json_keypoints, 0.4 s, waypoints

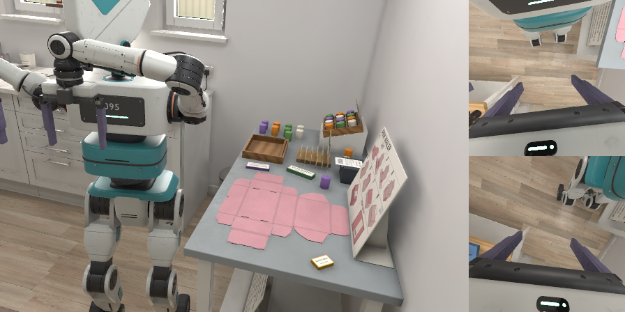R 287 -336 1136, 0 0 -100, 0 100 0, 128. L 303 -43 1152, 0 0 -100, 0 100 0, 128. Base. Camera 1173 393 1554, -91 0 -42, -3 100 7
{"right": {"points": [287.3, -335.7, 1255.7, 286.9, -409.7, 1135.7, 287.2, -261.7, 1135.7]}, "left": {"points": [303.5, -43.2, 1272.2, 303.1, 30.7, 1152.1, 303.1, -117.3, 1152.2]}, "base": [0.0, 0.0, 0.000]}

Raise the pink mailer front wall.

{"right": {"points": [285.6, -335.6, 1256.1, 285.6, -409.6, 1136.1, 285.8, -261.6, 1136.1]}, "left": {"points": [301.8, -43.2, 1272.6, 301.7, 30.8, 1152.6, 301.7, -117.2, 1152.7]}, "base": [12.2, 0.0, 0.007]}
